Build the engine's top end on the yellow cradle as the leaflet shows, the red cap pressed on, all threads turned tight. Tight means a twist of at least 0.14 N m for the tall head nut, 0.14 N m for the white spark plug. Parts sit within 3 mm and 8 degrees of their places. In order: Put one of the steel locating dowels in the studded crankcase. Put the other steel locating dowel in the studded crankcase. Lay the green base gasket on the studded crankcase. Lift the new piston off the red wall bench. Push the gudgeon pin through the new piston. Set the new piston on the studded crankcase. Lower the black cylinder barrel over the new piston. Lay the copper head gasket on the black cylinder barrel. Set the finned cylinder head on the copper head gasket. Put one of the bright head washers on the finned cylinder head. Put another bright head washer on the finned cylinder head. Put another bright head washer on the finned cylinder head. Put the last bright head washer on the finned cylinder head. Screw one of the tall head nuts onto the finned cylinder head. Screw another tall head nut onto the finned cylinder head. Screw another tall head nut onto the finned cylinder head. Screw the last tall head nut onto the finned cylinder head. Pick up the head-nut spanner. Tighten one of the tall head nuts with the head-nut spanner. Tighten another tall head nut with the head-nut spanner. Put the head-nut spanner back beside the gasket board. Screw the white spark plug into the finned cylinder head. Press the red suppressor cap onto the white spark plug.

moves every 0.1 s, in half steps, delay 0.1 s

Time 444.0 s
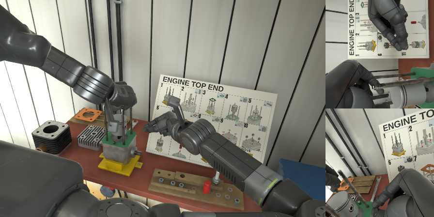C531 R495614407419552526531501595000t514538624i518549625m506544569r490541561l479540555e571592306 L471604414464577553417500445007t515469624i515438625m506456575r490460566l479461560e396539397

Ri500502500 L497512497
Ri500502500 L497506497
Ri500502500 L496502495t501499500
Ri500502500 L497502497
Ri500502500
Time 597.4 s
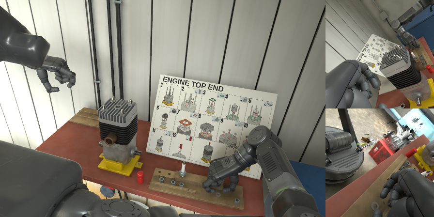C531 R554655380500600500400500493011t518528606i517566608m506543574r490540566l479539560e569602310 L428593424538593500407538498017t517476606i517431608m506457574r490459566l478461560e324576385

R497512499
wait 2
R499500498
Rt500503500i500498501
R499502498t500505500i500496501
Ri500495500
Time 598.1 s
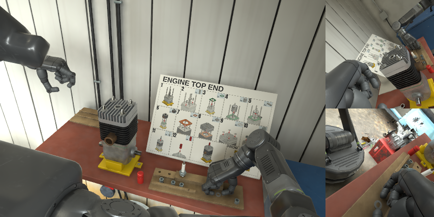C531 R553657380500600500400500493009t518530606i518565607m506543574r490540566l479539560e568603311 L428592424538593500407538498017t517476606i517431608m506457574r490459566l478461560e324576385

Ri501495500
Ri501495500
Rt500501500
Rt500502500i500496501
Rt500499499i500499499l500500499
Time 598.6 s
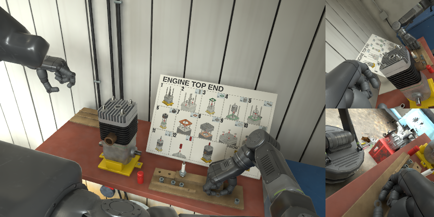C531 R553657380500600500400500493003t518533607i518559608m506543574r490540566l479539560e568603311 L427593424538593500407538498017t517476606i517431608m506457574r490459566l478461560e324576386

Rt500502498i500497498m500500497r500500497l500500498
Rl501500497
Rt500504499m500500497r500500497
Rt500503499m500500497r500500497l501500497
Rm500500497
Rm500500497r500500497l500500498
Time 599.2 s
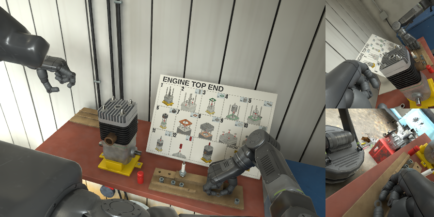C531 R553657380500600500400500493003t517533606i518559607m506543570r490540562l479539557e568603311 L428593424538593500407538498017t517476606i517431608m506457574r490459566l478461560e324576386

Rm500500497r500501497l500501498
hold
R499498498
R499494498m500501498r500501499l500501499
R500490500
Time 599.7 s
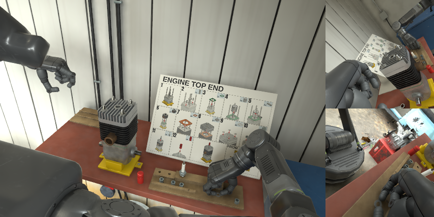C531 R553657380500600500400500493003t517533606i518559607m506544566r490541559l479540553e568603311 L428593424538593500407538498017t517476606i517431608m506457574r490459566l478461560e324576386

R500488500r500501499l500501499
R499484498t500501499i500498500m500500501r500501500
R499480498m500500502r500500501l500500501
R499478498m500500503r500500502
R499480498t500502499i500497499l501499502
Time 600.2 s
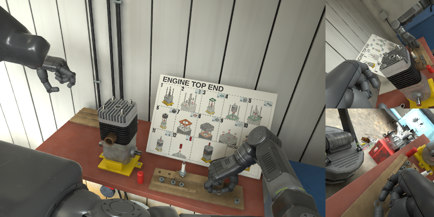C531 R554654380500600500400500493003t518534606i518559608m506544566r490542559l478541553e569603310 L428592424538593500407538498017t517476606i517431608m506457574r490459566l478461560e324576385

R499486498
hold
hold
hold
R492492501502502499500
R480482505502506499500
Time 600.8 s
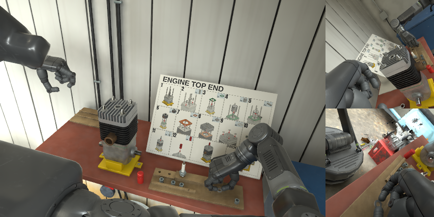C531 R553652380500600500400500493003t518534606i518559608m506544567r490542560l479540555e569602310 L428593424538593500407538498017t517476606i517431608m506457574r490459566l478461560e324576385

R465466508504512499500
R452452515506516500500e505482490
R438440517508520499500e506478492
R429432520508524499500
R423428522508524499500
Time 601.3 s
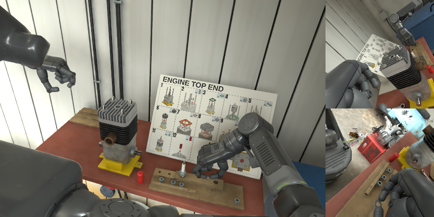C531 R540639384501600505400501509003t518534606i518559608m506544567r490542560l479540555e570598308 L428593424538593500407538498017t517476606i517431608m506457574r490459566l478461560e324576385

R421426523508524499500
R423426522510524499500
R423428522510526499500
R421428523510526499500t500501500i501496498m500500501
R419432524508526499500e495480540
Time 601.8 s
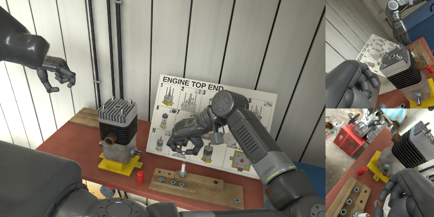C531 R522622391505599512404501529003t518534606i518559608m506544567r490542560l479540555e570595311 L428593424538593500407538498017t517476606i517431608m506457574r490459566l478461560e324576385

R417434524510526499500
R417436524509528497500
R416438525509528495500
R414440526507528495500
R412440526509528495500
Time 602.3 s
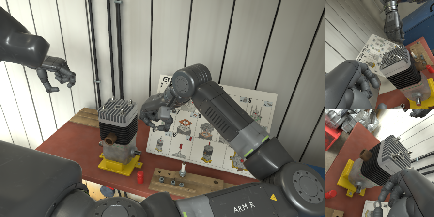C531 R498604399513597518415501553003t517533607i519558608m506544568r490542560l479540555e565587330 L428593424538593500407538498017t517476606i517431608m506457574r490459566l478461560e324576386

R411440525509528495500
R415444523509528497500
R423450522509526497500e445444572
R445476517506518498500
R467500509504512499500
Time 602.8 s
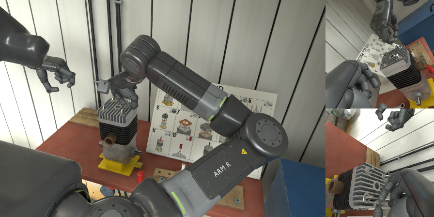C531 R478592405521595521429500571003t517533607i519558608m506544568r490542560l479540555e552575350 L427593424538593500407538498017t517476606i517431608m506457574r490459566l478461560e324576386

R488514502
R499516496
R501512496
R501504497
hold
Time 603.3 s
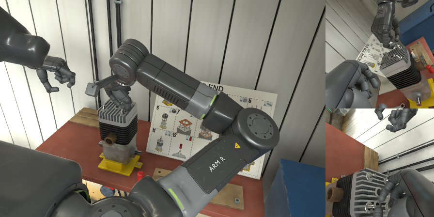C531 R476595406522595521431500573003t517533607i519558608m506544568r490542560l479540555e551576351 L427592424538593500407538498017t517476606i517431608m506457574r490459566l478461560e324576386

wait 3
R503498497
hold
R503498497
hold
hold
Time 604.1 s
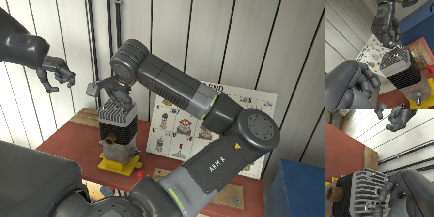C531 R477595406522595521431500573003t517533607i519558608m506544568r490542560l479540555e551576351 L427593424538593500407538498017t517476606i517431608m506457574r490459566l478461560e324576386

R501500497
R503504497
R503506497501500497500
R503506497
R502502499500500500500
hold
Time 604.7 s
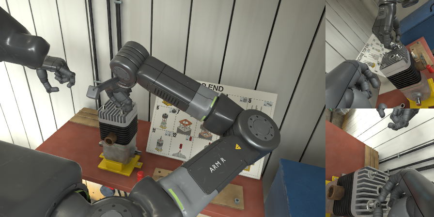C531 R477597406523595522431500573003t517533607i519558608m506544568r490542560l479540555e551577351 L427593424538593500407538498017t517476606i517431608m506457574r490459566l478461560e324576386

R504500499
R504500499
R504500499
R502502499t500503499
R501504497
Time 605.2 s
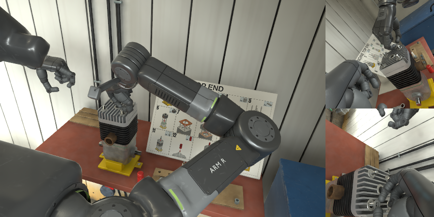C531 R477597406523595521431500573003t517533607i519558607m506544568r490542560l479540555e551578351 L427593424538593500407538498017t517476606i517431608m506457574r490459566l478461560e324576386

R501506497
R501506496
hold
Rt501503498i500499500
R501498497i500499500m500500499
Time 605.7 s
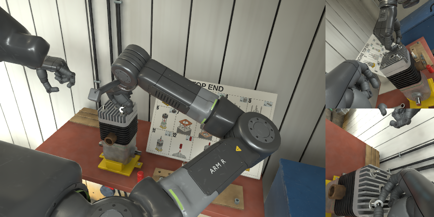C531 R477598406523595521431500573000t517535606i519556606m506544568r490542560l479540555e552578351 L427593424538593500407538498017t517476606i517431608m506457574r490459566l478461560e324576386

Rt500502499i500498500l500500499
Rt500502499i500497499m500500498r500500499
R501502497t500503499m500500498r499501498l500501498
R501506497
R501508497m500500499
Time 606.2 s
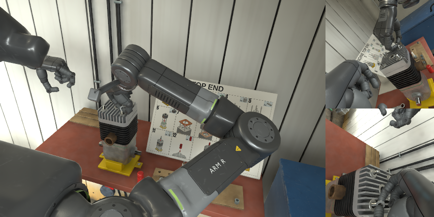C531 R477598406523595522431500573000t518536606i519556606m506544566r490542559l479541553e552579351 L427593424538593500407538498017t517476606i517431608m506457574r490459566l478461560e324576386

R503506497r500500499
Rm500500499
Rt500501500i500498500
Rt500499500i500499500m500500501
Ri500501500m500500501r500500501
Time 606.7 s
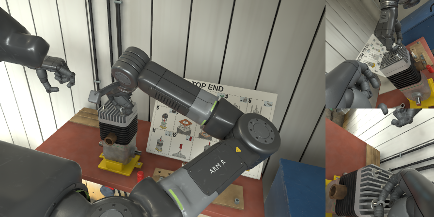C531 R477599406523595521431500573000t517536606i519556607m506544565r490542558l479541552e552579350 L427593424538593500407538498017t517476606i517431608m506457574r490459566l478461560e324576386

R501500497t500498500i500502500
Rt500497500i500503500
Rt500496500i500503500
Rt500494500i499507500m500500503r500500502l500499502
Rm500499505l500500503
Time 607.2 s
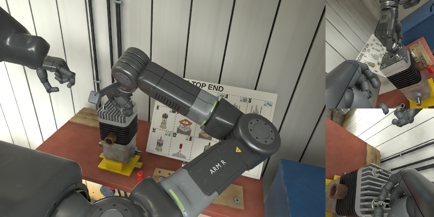C531 R477600406523595521431500573005t517532606i519559607m506544566r490542559l479541553e552579350 L427593424538593500407538498017t517476606i517431608m506457574r490459566l478461560e324576386

Rt500497501i499505501m500500506l500499503
Rm500500505r500500502l500500503
R501490497
R501476497m500500502r500500502l500500502
R501464497r500500502
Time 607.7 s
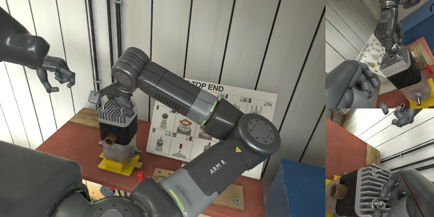C531 R477599406523595521431500573011t517528606i518566608m506544573r490542562l478540557e552578351 L427593424538593500407538498017t517476606i517431608m506457574r490459566l478461560e324576386

R501460497m500500501r500500502
R501468497l501500501
R501482497r500499501
Rr500499501
Rl500499501
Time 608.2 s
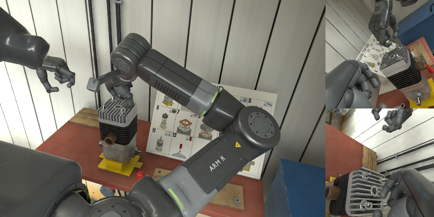C531 R477592406523595521431500573011t517528606i518566608m506543574r490542564l478540558e551575351 L427593424538593500407538498017t517476606i517431608m506457574r490459566l478461560e324576386

Rr500499501
Rt500500501i500501502
Rt500494508i498508510
Rt501481516i497522516
Rt501469516i498530514
Rt498468508i500529505r500500501
Rt498478501
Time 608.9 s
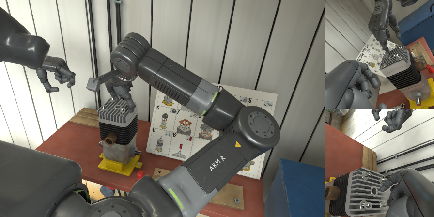C531 R477592406523595521431500573050t518504624i514594626m506544574r490540565l478539559e551575351 L427593424538593500407538498017t517476606i517431608m506457574r490459566l478461560e324576386

Rt497489498i500507498
Ri500502499
Rt499499500
hold
hold
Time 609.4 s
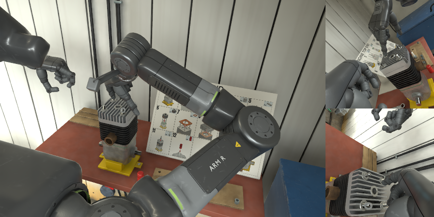C531 R477592406523595521431500573072t515487623i515605623m506544574r490540566l478539559e551575351 L427593424538593500407538498017t517476606i517431608m506457574r490459566l478461560e324576386

R501490497t500504501i500490502
R501484497502496499500t500509502i500484502
R501486496504486499500t500514501i500483501
R500490494506476500500t500512501i500487500
R502494493506470500500t500507499i500488500
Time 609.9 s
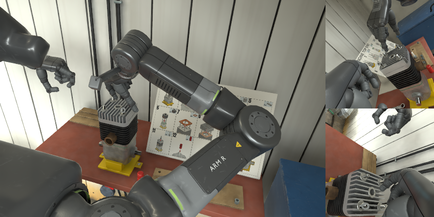C531 R477589406521594526425499566049t515502626i515587625m506544574r490540566l478539559e551575350 L427593424538593500407538498017t517476606i517431608m506457574r490459566l478461560e324576386

R504498492508466499500t500506499i500487500
R504498494508466497500t500509499i500488500
R502500493508464497500t500511500i500488500e512514485
R500498494508464499500t500511500i500495500
R502500493508464499500t500511500i500495500
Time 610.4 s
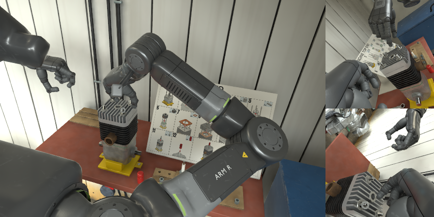C531 R477589405512592538408496539027t515514624i515569625m506544574r490540566l478539559e555580347 L427592424538593500407538498017t517476606i517431608m506457574r490459566l478461560e324576385

R504502494508464497500t500510500i500497500
R502500495508464497500t500511500i500497500 L501498497
R502500495508464499500t500502499i500495499r500500499
R502500495508464499500t500501500i500499500r500500499
R502500495508464497500t500500499r500500499
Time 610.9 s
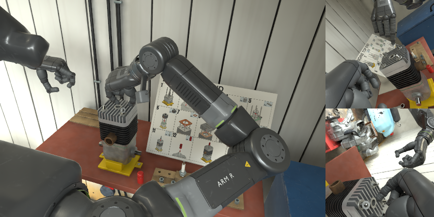C531 R477590405501589546401496510014t515525624i515565625m506544574r490540566l478539559e556584345 L427593424538593500407538498017t517476606i517431608m506457574r490459566l478461560e324576385

R502500493508462497500t500506499i500497499m500500499l501500499
R502502495508462497500t500501500i499500500m499500500r500500501l501500500
R502502495508464497500i500499500m499500500
R501500496508464499500t501503500i501496499m500500499r500500499l500500499
R502500495506468500500t500499500i500501500m500500501r499500500l500500501
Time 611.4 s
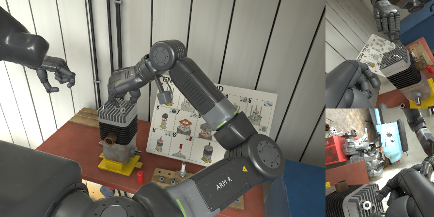C531 R477590404487586550403499477013t515526624i515564625m506543574r490540566l479539559e555589346 L427593424538593500407538498017t517476606i517431608m506457574r490459566l478461560e324576385

R501500496504480499500t500504499i500497499m500500499r500500499l500500499
Rt500500501i499504501m500500501r500500501l500500501
R501498497
R501498497500500500500
hold
hold
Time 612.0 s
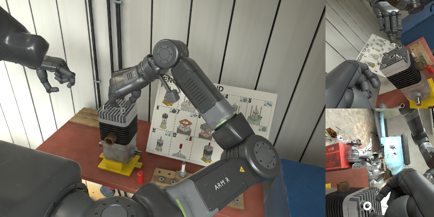C531 R477590404481585550406500465012t515528625i515566625m506543574r490540566l478539560e554590348 L427593424538593500407538498017t517476606i517431608m506457574r490459566l478461560e324576385

R501504497
R501510497
R501516497
R501518497e504506494
R501516497e506504494
R501510497
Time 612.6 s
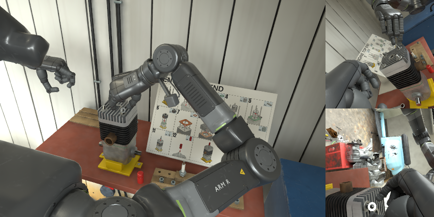C531 R477594404481585550406500465012t515528625i515566625m506543574r490540566l478539560e555592346 L427593424538593500407538498017t517476606i517431608m506457574r490459566l478461560e324576385

R501504497
hold
hold
Rt500504500i500497500
Rt500506500i500495500
Rt500506500i500495500
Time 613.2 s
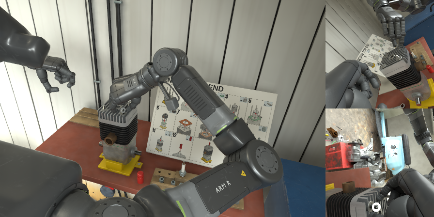C531 R477595403481585550406500465011t515529625i515565625m506543574r490540566l478539560e555593346 L427593424538593500407538498017t517476606i517431608m506457574r490459566l478461560e324576385

Rt500506500i501495500
Rt500504500i501495500
Rt500500499i501495500
Ri500495500
Ri500495500
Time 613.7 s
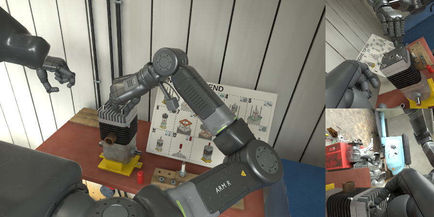C531 R477595404481585550406500465000t515536624i516557626m506543574r490540566l478539560e555593346 L427593424538593500407538498017t517476606i517431608m506457574r490459566l478461560e324576385

Rt499500500i500497500
Rt500505499i501495498m500500499r500500499l500500499
Rt500506499i501494497m500500497r500500497l501500497
Rt501506499i501494498
R502498499t500504499m500500497r500500497
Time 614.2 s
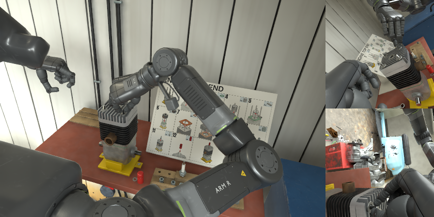C531 R477595403481585550406500465000t515537624i516554625m506544572r490540564l479539558e555593346 L427593424538593500407538498017t517476606i517431608m506457574r490459566l478461560e324576386

Rm500500497r500500497l500500498
Rm500500497
Rt500504499m500500497r500501498l500501498
Rr500501498
Rm500500498l500501499
Rr500501498l500501499
Rt500503499i501495498r500501499
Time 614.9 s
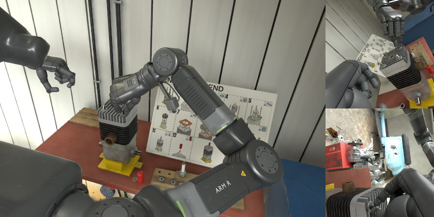C531 R477595403481585550406500465000t515537624i516555626m506544567r490541559l478541554e555593346 L427593424538593500407538498017t517476606i517431608m506457574r490459566l478461560e324576386

Rt500501500i500498500m500500501r500500501
Rt500499500i500501500r500499501l500499501
Rt500498500i500501500
Rt500498500i500502499
Rt500497500i500502500
Rt500495500i499507499m500500501r500500501
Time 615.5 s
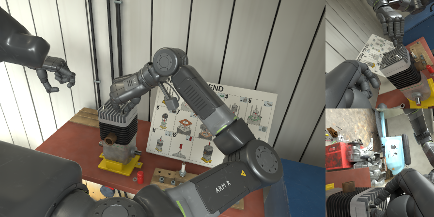C531 R477595404481585550406500465000t515535624i516557626m506544568r490541560l478540555e555593346 L427593424538593500407538498017t517476606i517431608m506457574r490459566l478461560e324576386

Rt500497500m500500502r500500502l501500502
Ri499504499m500500502l500500503
Rm500500502r500500502
Rm500500502r500500502l500500502
Rm500500502r500500502
Rm500500502r500500502l501500501
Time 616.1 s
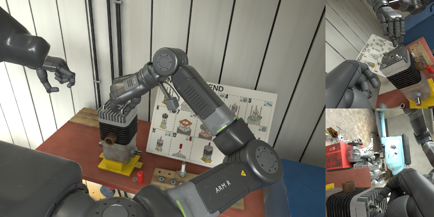C531 R477595404481585550406500465006t515532624i515563625m506544571r490540563l478540558e555593346 L427593424538593500407538498017t517476606i517431608m506457574r490459566l478461560e324576385

Rm500500502r500500502
Rm500500502l500500501
Rt500495500i500504500m500500502l500499501
R502490495t500493500i500506500
R505482490
R512474485
R521476480497502499500
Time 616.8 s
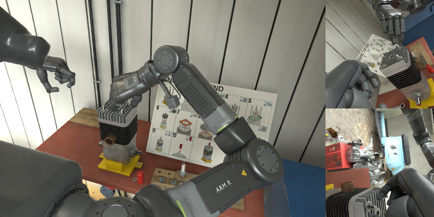C531 R477593403481585550406500465015t515525624i515568625m506544574r490540566l478539560e555592346 L427593424538593500407538498017t517476606i517431608m506457574r490459566l478461560e324576385

R542506475490506497500
R560542471483508495500
R560570473477512493500
R547582477474514492500
R528592482470516493500e511524471
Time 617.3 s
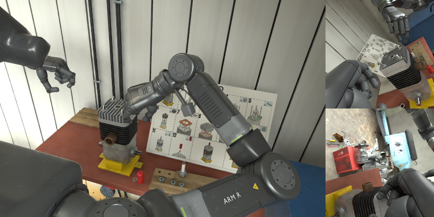C531 R491604396489592537404499473016t515525624i515569625m506544574r490540566l478539560e561595336 L428593424538593500407538498017t517476606i517431608m506457574r490459566l478461560e324576385

R510598486468516494500e503524484
R500604489466516495500e496530495
R495604491466518495500e491534503
R494598494468518494500
R494582494475514494500
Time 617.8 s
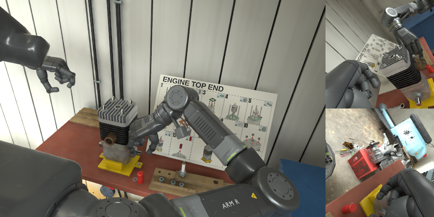C531 R492631392497600510401499489016t515525624i515569625m506544574r490540566l478539560e560603334 L427593424538593500407538498017t517476606i517431608m506457574r490459566l478461560e324576385

R494560494482510496500
R496534495491506499500
R499516496496502499500
hold
hold
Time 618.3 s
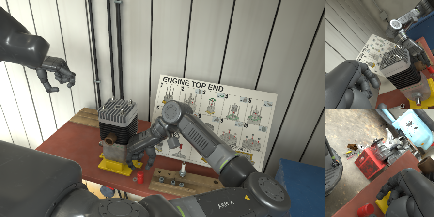C531 R491641391500600500400500494016t515525624i515569625m506544574r490540566l478539560e559607335 L427593424538593500407538498017t517476606i517431608m506457574r490459566l478461560e324576385

hold
hold
hold
R500496500
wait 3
R499508498
R499518498
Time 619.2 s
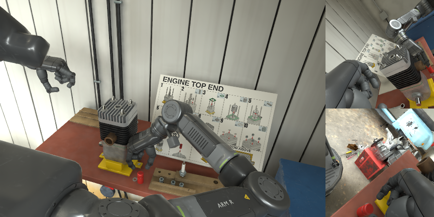C531 R491641392500600500400500493016t515525624i515569625m506544574r490540566l478539560e559607335 L427593424538593500407538498017t517476606i517431608m506457574r490459566l478461560e324576385

R499528496
R501528496
R501524497
R502514499
R499508498
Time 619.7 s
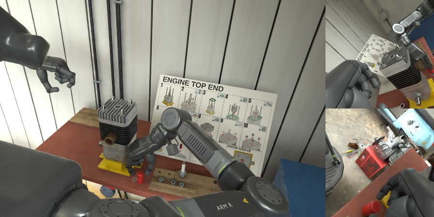C531 R491648391500600500400500494016t515525624i515569625m506544574r490540566l478539560e558610334 L427593424538593500407538498017t517476606i517431608m506457574r490459566l478461560e324576385

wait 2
Rt500502500i500499500
Rt500504500i500497500
hold
Rt500504500i500497500
Rt500503500i500497500
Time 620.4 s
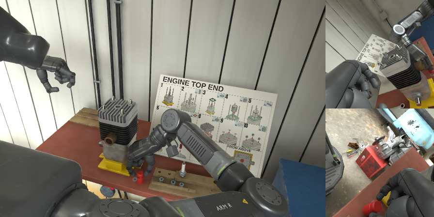C531 R491648391500600500400500493012t515528624i516567625m506544574r490540566l478539560e558610334 L427593424538593500407538498017t517476606i517431608m506457574r490459566l478461560e324576385

Rt500503500i500497500
Rt500503500i500497500
Rt500499500i500501500
Rt500504499i500496499m500500499
Rt501507498i501493498m500500497r500500497l501500497
Rt500505499i500495499
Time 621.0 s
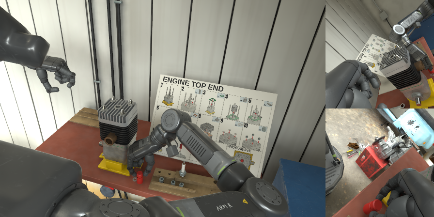C531 R491648391500600500400500493009t515530624i516564625m506544574r490540566l478539560e558610334 L427593424538593500407538498017t517476606i517431608m506457574r490459566l478461560e324576385

R499494498t500505499i500495499m500500497r500500497
R499490498m500500497r500500497l500500497
R501484497t501506499i501494499m500500497
R501480497t501507498m500500497r500500497
R501476497i501493498m500500497l500501498
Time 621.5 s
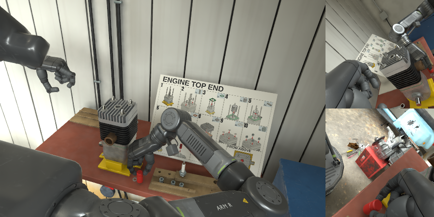C531 R491647391500600500400500493007t515531624i515563625m507544569r490540561l479539555e558609334 L427593424538593500407538498017t517476606i517431608m506457574r490459566l478461560e324576385

R499476498t500508498i501492498m500500497r500501498
R500484500m500500497
R500492500i501492498m500500497r499501498l500501499
Rt501508498m500501498l500501498
Rt501509498i501491498m500501498r500501498
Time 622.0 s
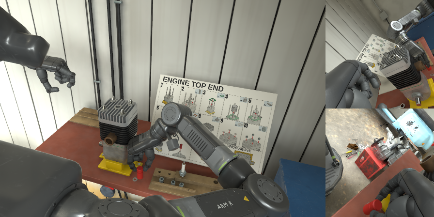C531 R491643391500600500400500493007t515532624i515563625m507544565r490541558l479540553e559608335 L427593424538593500407538498017t517476606i517431608m506457574r490459566l478461560e324576385

Rl500501499
Ri502490497r500501499
Rr499501499
R501500497t501510497
hold
